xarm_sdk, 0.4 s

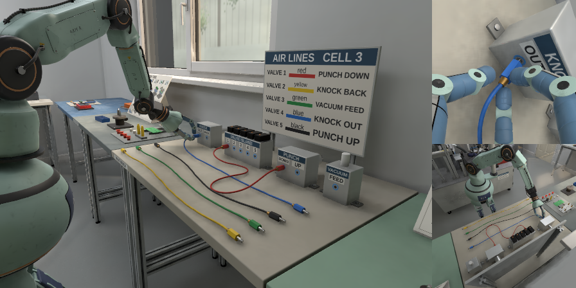R 593 337 48, 78 -2 -62, 27 -89 37, 18, tips 0 -19 147, 13 8 146, -14 8 149. Base. Camera -2 -705 349, 55 79 -28, 82 -57 0
arm.set_servo_cartesian([592.6, 337.0, 47.6, 149.1, -43.8, 39.7])
arm.set_gripper_position(105)
arm.move_thumb(0.0, -18.6, 146.5)
arm.move_index(13.1, 8.1, 146.2)
arm.move_middle(-14.3, 7.9, 148.7)
base.move(0.0, 0.0, 0.0)

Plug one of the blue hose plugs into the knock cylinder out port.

arm.set_servo_cartesian([590.7, 336.2, 45.7, 149.3, -44.3, 40.6])
arm.set_gripper_position(119)
arm.move_index(13.2, 8.2, 146.1)
arm.move_middle(-17.3, 10.9, 146.7)
base.move(0.1, -0.1, 0.0)
